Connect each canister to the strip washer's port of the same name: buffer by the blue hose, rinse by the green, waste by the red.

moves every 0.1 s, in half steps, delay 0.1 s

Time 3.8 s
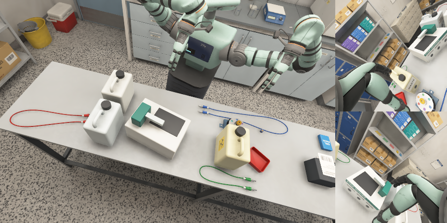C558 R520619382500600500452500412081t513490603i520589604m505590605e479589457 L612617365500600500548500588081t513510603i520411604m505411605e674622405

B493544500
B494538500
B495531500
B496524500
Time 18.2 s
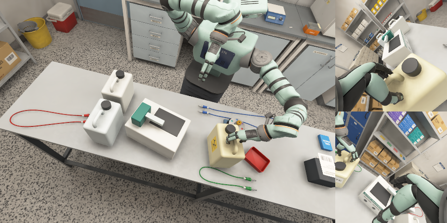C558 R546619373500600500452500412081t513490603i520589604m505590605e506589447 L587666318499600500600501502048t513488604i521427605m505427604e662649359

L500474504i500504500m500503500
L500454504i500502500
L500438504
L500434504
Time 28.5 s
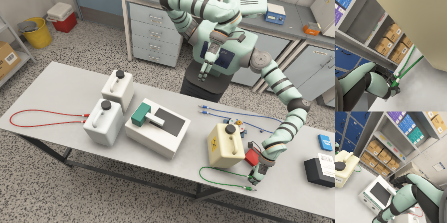C558 R546619373500600500452500412081t513490603i520589604m505590605e506589447 L617701288510599497534499594010t514472605i520449605m505450605e673655364

hold
hold
Lt500481492i499509497m499510495
hold
R504500504500500496500
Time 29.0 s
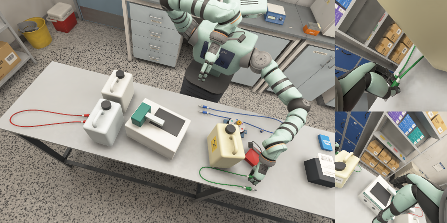C558 R546619373500600500452500412081t513490603i520589604m505590605e506589447 L617701288510599497534499594010t514472605i520449605m505450605e674655364

R507506505503500490500e496504498
R511510507504500484500e496502502
R517512510504500478500e492504501 Lt499481493
R523514511507502471500e490506501
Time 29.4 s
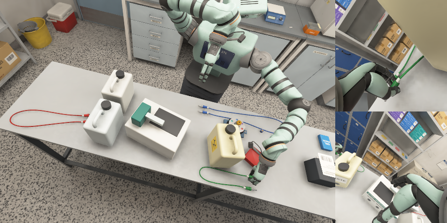C558 R548621373507600502452505412081t513490603i520589604m505590605e505589447 L617701288510599497534499594010t514472604i520449605m505450605e674655364

R529514513510504465500e488506501
R535514514511506459500e486506502
R541510515514508451500e483508504
R544504517517512444500e481510504
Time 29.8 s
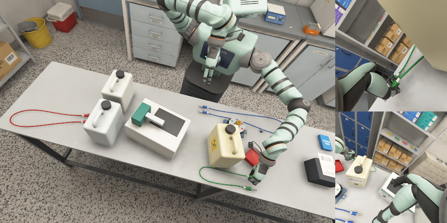C558 R555625376533594508453524415081t513490603i520589604m505590605e503590448 L617701288510599497534499594010t514472604i520449605m505450605e674655364

R547496515517518436500e479510508
R547484511520524430500e479510508
R543470507525530424500e479510508
R536458498529536419500e477510509
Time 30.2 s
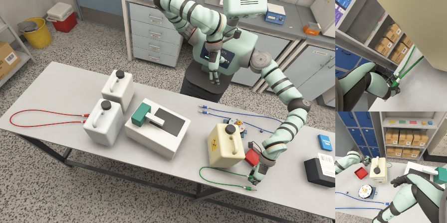C558 R567623378573567512462555426081t513490603i520589604m505590605e499591450 L617701288510599497534499594010t514472604i520449605m505450605e674655364

R526446487534544413500e477512509
R507436475539550410500e475514511
R484434460543556408500e473516511
R462436447547562405500e472516515 Lt498481492
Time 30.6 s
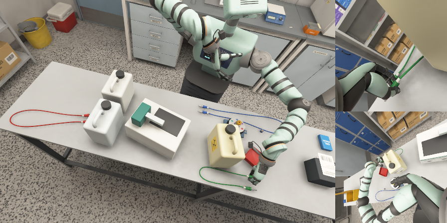C558 R573611374599507492490588453081t513490603i520589604m505590605e494593453 L617701288510599497534499594010t514472604i520449605m505450605e674655364

R434446440551566403500e474516513
R409464433557568404500e474516513
R389486433561570404500e476516513
R372514441563572405500e476516515 L504496500
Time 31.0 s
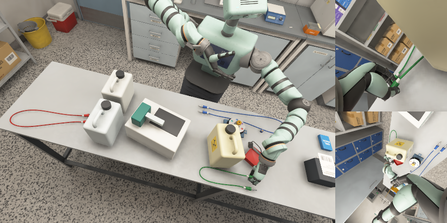C558 R558598358566457439542589483081t513490603i520589604m505590605e488595457 L617701288510599497534499594010t513472604i520449605m505450605e674655364

R362542454567574407500
R361568470569572409500
R366590491568572413500e480516514
R380606512568570417500
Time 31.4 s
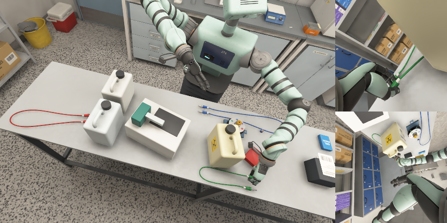C558 R526608346492478403586548482081t513490603i520589604m505590605e483598461 L617701288510599497534499594010t513472604i520449605m505450605e673655364

R397618535567568421500
R418612551565566423500e486508515
R439590561559566420500e486510515
R457562561550566415500
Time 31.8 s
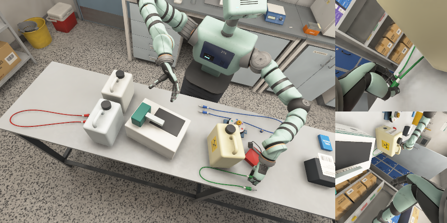C558 R500635353451545425586509449081t513490603i520589604m505590605e479601466 L617701288510599497534499594010t513472604i520449605m505450605e674655364

R469542557544564416500
R482528554539560422500
R494518550534554429500
R503512545529546437500
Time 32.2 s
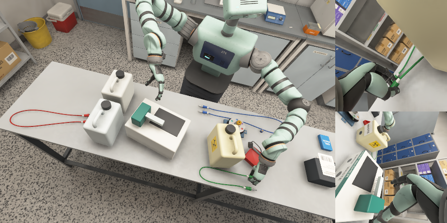C558 R493648367470591471549489414081t513490603i520589604m505590605e477602470 L617701288510599497534499594010t513472604i520449605m505450605e674655364

R506506537526540447500
R507500531523532454500
R507498525518526464500
R508498519515518474500
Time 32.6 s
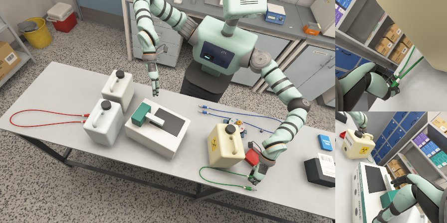C558 R495651376507600495516494401081t513490603i520589604m505590605e476603474 L617701288510599497534499594010t513472604i520449605m505450605e674655364

R507496513510512483500
R505496509505506493500 Lt499482494i499508498m499511495
R504496504
hold
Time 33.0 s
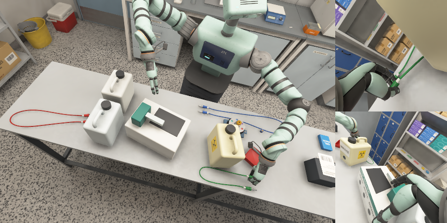C558 R496651379521598501505500400081t513490603i520589604m505590605e475603475 L617701288510599497534499594010t513472604i520449605m505450605e674655364

hold
hold
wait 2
R504494504
hold
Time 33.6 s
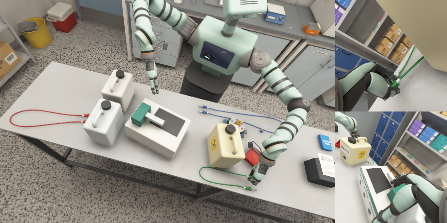C558 R496651379521598501505500400081t513490603i520589604m505590605e475603474 L617701288510599497534499594010t513472605i520449606m504450605e673655364

hold
R499478494t500501500i500497501m500499500 L504468500
R492462481t500506501i500491501m500493500 L502440500498502500500
R482464460t500511501i500486501m500488500 L498416500498506500500
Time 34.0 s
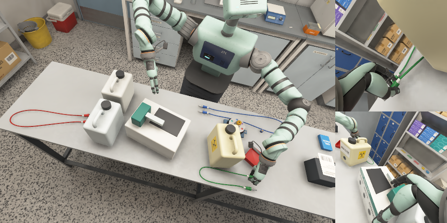C558 R496649378521598501505500400081t513490603i520588604m505589605e476603474 L616699288510599497534499594010t513472605i520449606m504450605e673654364

R471472440t500515501i500488500m500488500 L492400497500512500500
R463482423t500513500i500490500m500488500e510536417 L485392494500520500500
R461496417t500512500i500489500m500488500e507560404 L479392494500526500500
R462516425498502500500t500512500i500489500m500488500e510564413 L468398496500530500500t503490496i499505498m501504499
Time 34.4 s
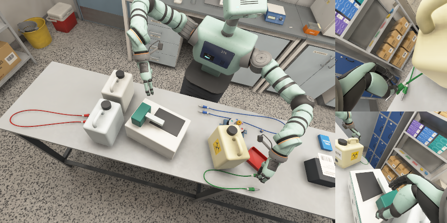C558 R490642365521598502505501400058t513504605i520573605m505576605e478606461 L614679287510599495542500591000t512462602i519454604m504456603e671647363

R467534440t500512500i500490500m500488500e512562431 L458402501500530500500i499505498
R480536467t500510499i500497499m500496499e505548456 L457428507498524500500t500505503i501501501m501500502
R493518493t500498500i500499500m500499500 L477466507t500504503m500502502
Rt500501500i500498500m500497500 L495488506500502500500i500502501
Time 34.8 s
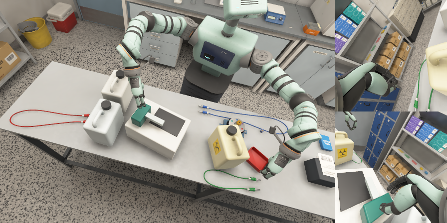C558 R483649351521598502505501400032t513518604i520562605m505563605e480618446 L606660286509599494561500579000t513461602i520455604m505456604e663641360

Rt501516496i499491498m500491498 Lt500501500i499501500m500501500
Rt500499500i500499500m500499500 Lt501492497i498505498m500504497
Rt500498500i500501500m500500501 Lt500493498i499504499m500503498
Rt499494501i501503501m500502501 Lt500497500i500502500m500501500
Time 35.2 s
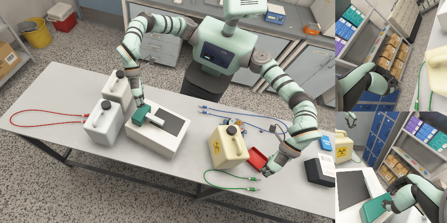C558 R483649352521598501505500400019t513525603i519557604m505558604e479618447 L606659287509599494562500579000t513464604i519456605m505458605e662640359

L498490504500502500500t500499500i500501500
L497466508500508500500t499507501i501493501m500492501
L497446512500516502500t499519501i501483501m500481501
L494436517502522502500t499524500i500478500m500476500
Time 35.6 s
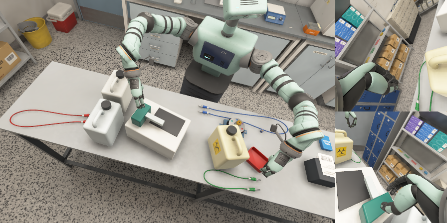C558 R483649351521598501505500400028t512519604i520560605m505560605e479618447 L605656287509599494564499577000t513465604i520455606m506456605e661639359

L489438523502526502500t500520500i499482499
L482454530502530502500i499490499
L480474538504532502500
L477488542504534502500
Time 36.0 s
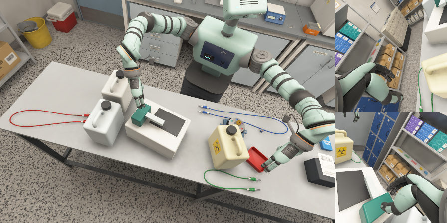C558 R483649352521598501505500400028t512519604i520560605m505560605e479618447 L603644291505600494578500563042t512488605i520433606m506433605e658635359

L477494544504534502500m500499500
L475496545504534502500
L475498545504534502500
L475498545504534500500
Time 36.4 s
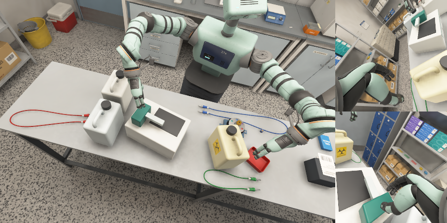C558 R483649352521598501505500400028t512519604i520560605m505560605e479618447 L597643300502600495591500541045t512490605i520432606m506432605e658635359

L475498543504534500500
L477502542504532500500
L480512538504530500500
L482522532504528502500
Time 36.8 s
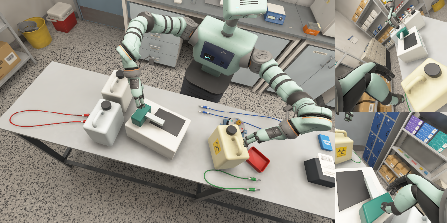C558 R483649352521598501505500400028t512519604i520560605m505560605e479618447 L592644309501600497599499516045t513490605i520432606m506432605e656637358

L487528523504524502500
L494528513502516500500
L497520508502508500500
L499508506
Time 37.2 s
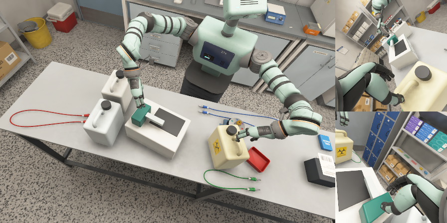C558 R483649352521598501505500400028t512519604i520560605m505560605e479618447 L589650314500600499600500498045t513490605i520432606m506432605e656641358

hold
hold
L496506502
L490514499500500498500
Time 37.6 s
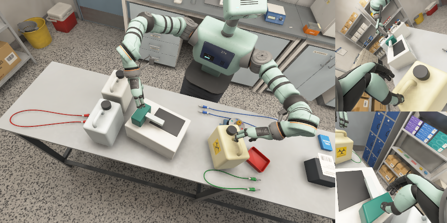C558 R483649352521598501505500400028t512519604i520560605m505560605e479618447 L588651315499600500600501497045t513490605i520432606m506432605e656642358

L490524499
L494532501
L498536502
L502536502
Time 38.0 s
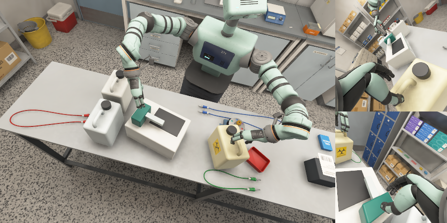C558 R483649352521598501505500400028t512519604i520560605m505560605e479618447 L586657314500600500600500497045t513490605i520432606m506432605e655645357

L502530504
L502524504
L500516502
L500508502
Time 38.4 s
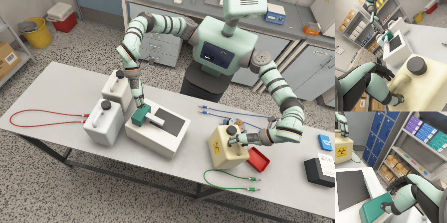C558 R483649352521598501505500400028t512519604i520560605m505560605e479618447 L587665314500600500600500497045t513490605i520432606m506432605e657650358

L500502504
hold
hold
Lt500497500i500503500m500503500
Lt500495500i500505500m500505500
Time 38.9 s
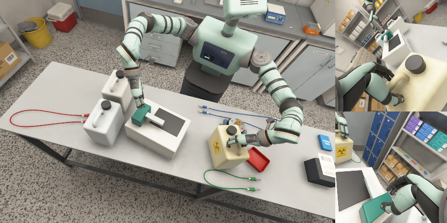C558 R483649352521598501505500400028t512519604i520560605m505560605e479618447 L587666314500600500600500497045t513490605i520432606m506432605e657651358

Li500505500m500505500
Lt500495500i500506500m500505500
Lt500495500i500506500m500505500
Lt500495500i500506500m500505500
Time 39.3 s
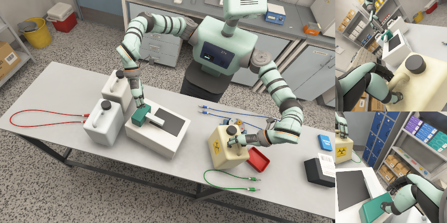C558 R483649352521598501505500400028t512519604i520560605m505560605e479618447 L587666314500600500600500497034t513484605i520439606m506438605e657651358

Lt500495500i500506500m500505500
Lt500495500i500506500m500505500
Lt500494500i500506500m500505500
Lt500494500i500506500m500505500
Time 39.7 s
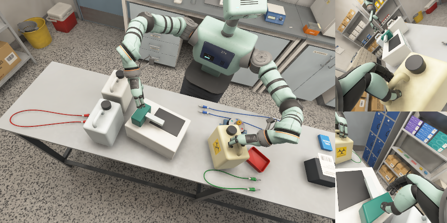C558 R483649352521598501505500400028t512519604i520560605m505560605e479618447 L587666314500600500600500497021t513479605i520446606m506444605e657651358

Lt500494500i500506500m500505500
Lt500494500i500506500m500506500
Lt500499500i500507500m500506500
Li500506499m500506499
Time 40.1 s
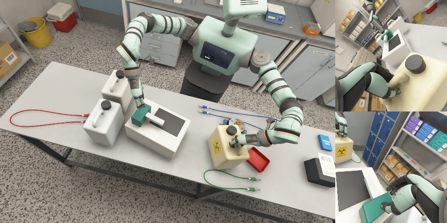C558 R483649352521598501505500400028t512519604i520560605m505560605e479618447 L587666314500600500600500497009t513474605i520453606m506451606e657651358

Lt500500499m500506500
Lt500492498i499504499m500502499
Lt503473489i497511495m499509494
Lt505460477i494519490m498515489
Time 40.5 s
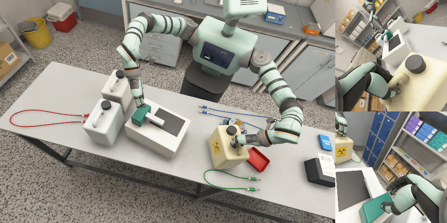C558 R483649352521598501505500400028t512519604i520560605m505560605e479618447 L587666314500600500600500497003t513473605i520458605m506456605e657651358

Lt507457470i493522486m498517488
Lt506460471i492523485
Lt506463473i492524484m499507495
Lt506465475i492525483
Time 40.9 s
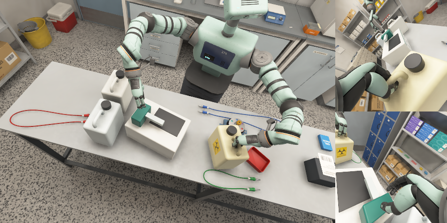C558 R483649351521598501505500400028t512519604i520560605m505560605e479618447 L587667313500600501600500497000t514463601i520459605m504468597e657651358

L497490508498502500500
Lt506466476
hold
hold
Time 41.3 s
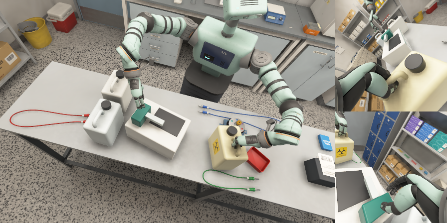C558 R483649351521598501505500400028t512519604i520560605m505560605e479618447 L587667313500600500600500497000t513462601i520459604m504468597e657651358

L497484522
L496478534
L498476538498502500500t506467478
L500476538
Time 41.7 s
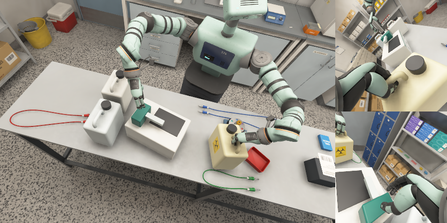C558 R483649351521598501505500400028t512519604i520560605m505560605e479618447 L586665317500600500600500497000t513462601i520459604m504468597e659650358

L500476534
L500474532t506469478i491527482
L501470530
L501466526
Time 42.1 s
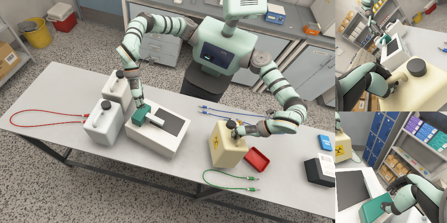C558 R483649351521598501505500400028t512519604i520560605m505560605e479618447 L587663322501600500600499496000t513461601i520458605m504468597e662649359

L501462528t507466474i492523486
L502462532500498500500
L503456541500496500500
L503466545500496500500
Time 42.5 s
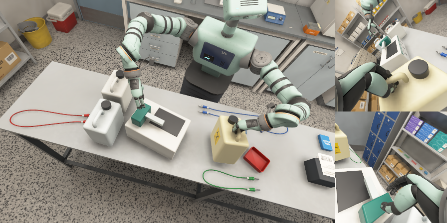C558 R483649351521598501505500400028t512519604i520560605m505560605e479618447 L587659328501600499600499497000t513461600i520458605m504468597e665647360

L502482534
L500496520
L501500510
L499500506
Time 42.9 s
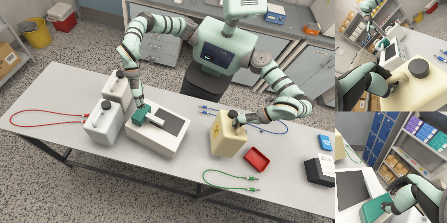C558 R483649351521598501505500400028t512519604i520560605m505560605e479618447 L588659333501600499600499499000t513460600i521458605m504467597e668646362

L500502504
L502508504
L504506498
L503494492
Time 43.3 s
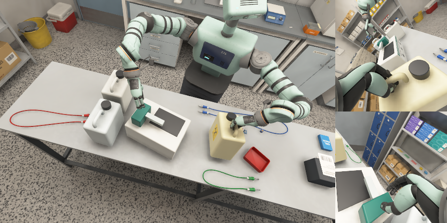C558 R483649351521598501505500400028t512519604i520560605m505560605e479618447 L587663332501600499600499499000t513460600i521458605m504468597e669649362

L500494486
L500496482
L500496480
L502494480
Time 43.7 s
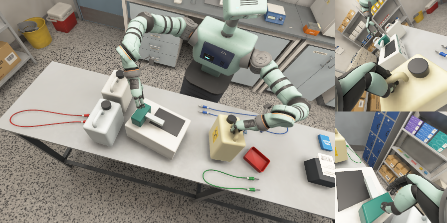C558 R483649351521598501505500400028t512519604i520560605m505560605e479618447 L587664328501600500600499499000t513459600i521458605m504467597e667649361

L502498480
L502498482
L501494488498500500500
L501492494
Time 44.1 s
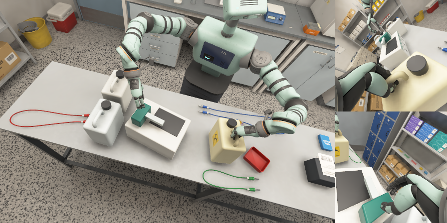C558 R483649351521598501505500400028t512519604i520560605m505560605e479618447 L587666322501600500600499499000t513459600i521458605m504467597e665650360

L502490498
L502496504t505475483i494518490m499505496
Lt501491496i498507498m500502499
L503496506t500501500i500499500m500500499
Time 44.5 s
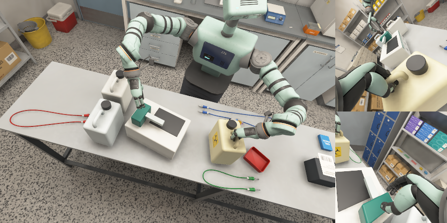C558 R483649351521598501505500400028t512519604i520560605m505560605e479618447 L587666321500600500600500500000t513459600i520458605m504467597e664651360

Lt500502500i500499500m500499500
Lt500501500i500499500m500498500
Lt499502500i500499499m500498500
Lt499507501i500494499m500492501
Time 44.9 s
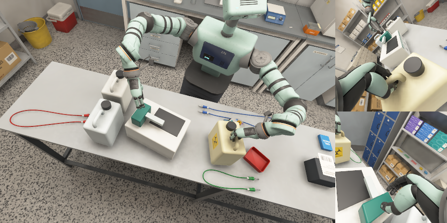C558 R483649351521598501505500400028t512519604i520560605m505560605e479618447 L587667321501600500600499499000t514462600i521454606m504464599e664651360

Lt499519503i500486499m501480504
Lt499524504i499479499m502470505
Lt499522503i499476497m503466502
Li498486499m501480501
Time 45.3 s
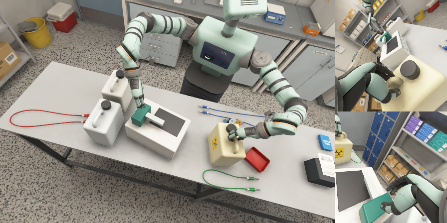C558 R483649352521598501505500400028t512519604i520560605m505560605e479618447 L588666321500600499600500499029t513480604i521437605m505440604e664651360

Lt500506501i500497501m500496501
Li500504502m499505501
Lm499506501
L502494504
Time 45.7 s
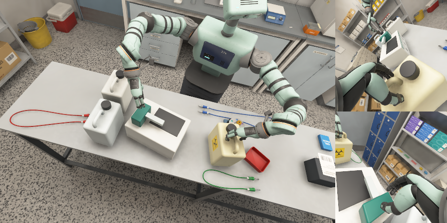C558 R483649351521598501505500400028t512519604i520560605m505560605e479618447 L587666321501600499600499499047t513489605i520430605m506430605e663651360

L502474504
L500454504
L500440504
L500434504
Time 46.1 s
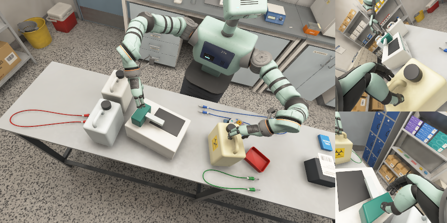C558 R483649352521598501505500400028t512519604i520560605m505560605e479618447 L588660322501600499600499499045t513489605i520432605m505432605e663648359

L500446502
L500464502
L502480504
hold
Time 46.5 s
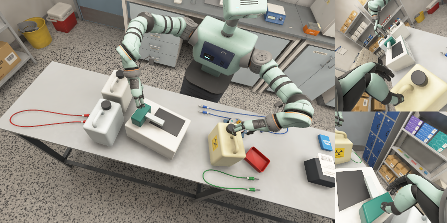C558 R483649352521598501505500400028t512519604i520560605m505560605e479618447 L587650321501600499600499499045t513489605i520432605m505432605e660642359

hold
hold
hold
L507500495498492500500t500498499i500503500m500502500
L518504486498482500500t500496499i500505500m500505500
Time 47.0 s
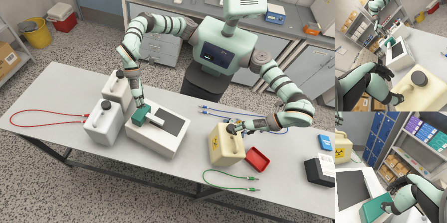C558 R483649352521598501505500400028t512519604i520560605m505560605e479618447 L588650321501600499600499500045t513489605i520432605m505432605e660641359

L527506477498474500500t500496500i500505500
L531508473498468500500t500496500i500505500m500505500
L533510472496466500500t500496500i500505500m500504500
L536510470496464500500t500496500
